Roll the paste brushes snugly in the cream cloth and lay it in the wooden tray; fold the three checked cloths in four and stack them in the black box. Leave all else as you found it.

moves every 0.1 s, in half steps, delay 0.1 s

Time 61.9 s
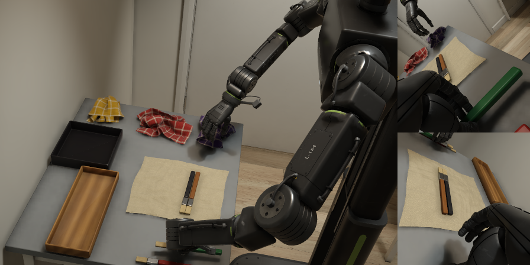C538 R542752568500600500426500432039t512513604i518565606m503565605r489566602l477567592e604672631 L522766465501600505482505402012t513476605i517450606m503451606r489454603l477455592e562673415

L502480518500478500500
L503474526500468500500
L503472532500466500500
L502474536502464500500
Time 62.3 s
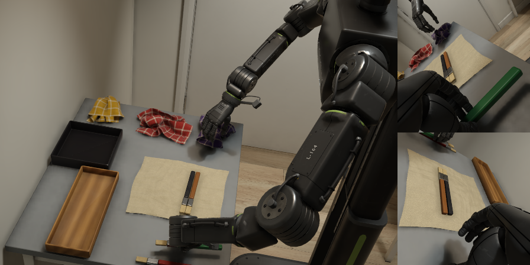C538 R542752568500600500426500432039t512513604i518565606m503565605r489566602l477567592e604672631 L522764467501600505488505401012t513476605i517450606m503451606r489454603l477455592e563671413

L502478538500464500500
L502484540500462500500
L502488542500462502500
L504494545500460502500e480486502
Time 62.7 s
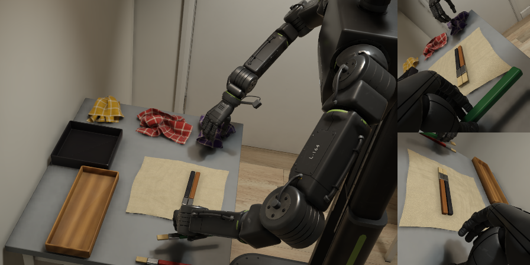C538 R542752568500600500426500432039t512513604i518565606m503565605r489566602l477567592e604672631 L522760473500600504511504401012t513476605i517450606m503451606r489454603l477455592e564669411

L503496549500460500500e473486509
L504496557502458500500t497488497r501503498e487504513
L506496563502458500500
L505496569502456500500
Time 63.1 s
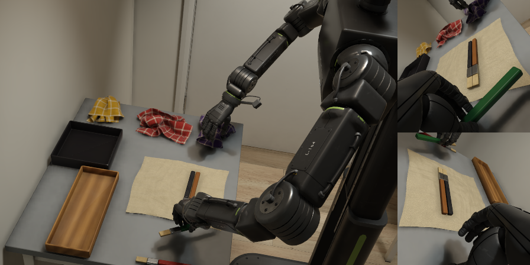C538 R542752568500600500426500432039t512513604i518565606m503565605r489566602l477567592e604672631 L522760480498600503532504405012t512476605i517450606m503451606r490454602l477455592e561667412

L503496569500454500500
L499498566500452502500t499487496r500502499
L500500564498452502500
L500502562498452502500
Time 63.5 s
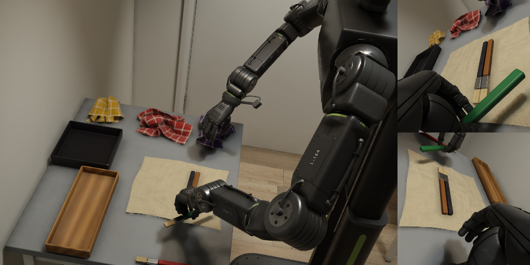C538 R542752568500600500426500432039t512513604i518565606m503565605r489566602l477567592e604672631 L523759490499600504550504413012t511476605i517451606m503452606r490453602l477455592e570678416

L502502562498452502500
L502502560498452502500
L504502559498452500500
L505502555498456500500
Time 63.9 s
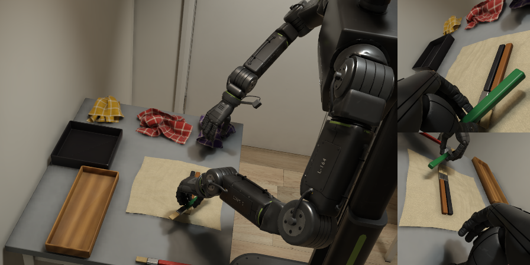C538 R542752568500600500426500432039t512513604i518565606m503565605r489566602l477567592e604672631 L523760501498600503570504428012t511476605i517451606m503451606r490453602l477455592e580690426

L507504553498460500500
L505508551500464502500
L507512549500464502500
L507514547500466500500
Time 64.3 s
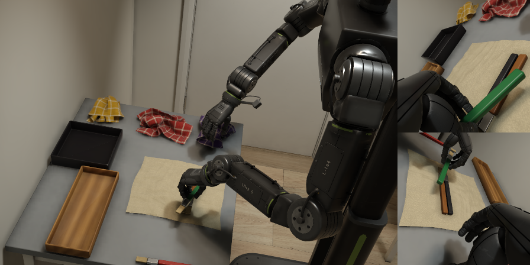C538 R542752568500600500426500432039t512513604i518565606m503565605r489566602l477567592e604672631 L523760511497600502586503448012t511476605i517451606m503451606r490453602l477455592e588698439

L507516547500466500500
L508518545500466500500
L506518543500468502500t500487497
L505514531
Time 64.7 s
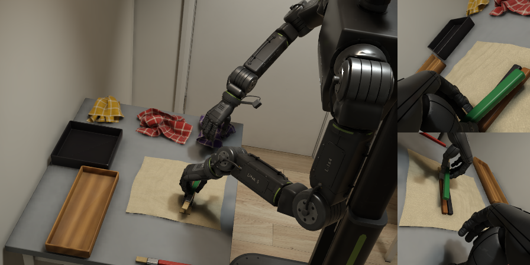C538 R542752568500600500426500432039t512513604i518565606m503565605r489566602l477567592e604672631 L524763517497600502593503463012t511476605i517451606m503451606r490453602l477455592e593702452

L504508517500488500500
L501502506500494500500
L502500500
hold
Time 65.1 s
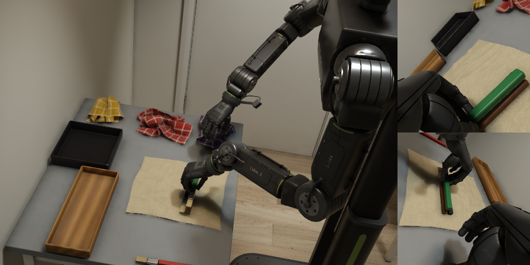C538 R542752568500600500426500432039t512513604i518565606m503565605r489566602l477567592e604672631 L525765522497600501597503475012t512476605i517451606m503451606r490453602l477455592e596704459

hold
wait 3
L500500496
Lt501487497
hold
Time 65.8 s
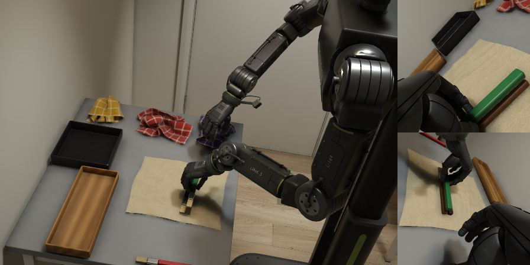C538 R542752568500600500426500432039t512513604i518565606m503565605r489566602l477567592e604672631 L525765522497600501597503475012t512476605i517451606m503451606r490453602l477455592e596704459

hold
hold
L500502498
L500504498
L500508498
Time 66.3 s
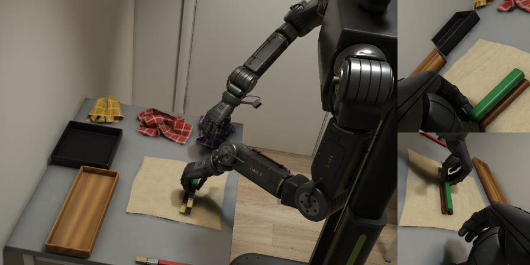C538 R542752568500600500426500432039t512513604i518565606m503565605r489566602l477567592e604672631 L524765522497600501597503475012t512476605i517451606m503451606r490453602l477455592e596704459

L500508498
L500510498
L500510498
L502510498
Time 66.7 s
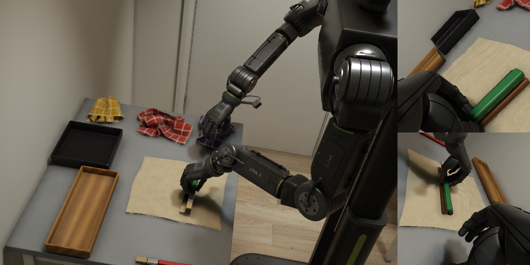C538 R542752568500600500426500432039t512513604i518565606m503565605r489566602l477567592e604672631 L524766522497600501597504475012t512476605i517451606m503451606r490453602l477455592e596704459

L502508498
L502506498
hold
hold
